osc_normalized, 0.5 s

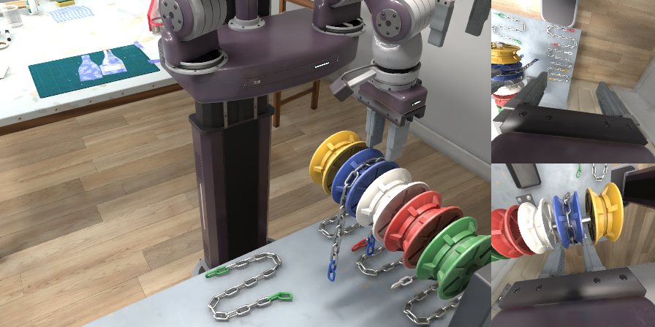R 445 -25 1150, 0 10 -100, -100 2 0, 36. L 355 214 1268, 0 0 -100, 0 100 0, 94. Base. Camera 847 -519 1568, -69 39 -61, 50 87 -1

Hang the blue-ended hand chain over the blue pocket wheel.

[-0.001, -0.003, 0.121, 0.004, -0.017, 0.001, -0.42, 0.000, 0.000, 0.000, 0.000, 0.000, 0.000, -1.00, 0.000, 0.000, 0.000]
